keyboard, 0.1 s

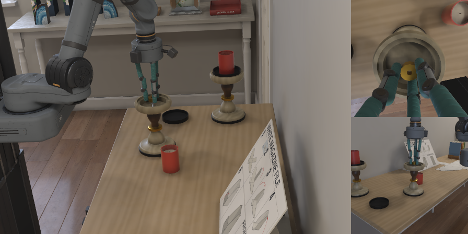R -133 730 1713, 0 100 0, 41 0 -91, 28. Base. Camera 931, -3 43 90, 100 7 0

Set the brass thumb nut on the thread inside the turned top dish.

> f5 x8
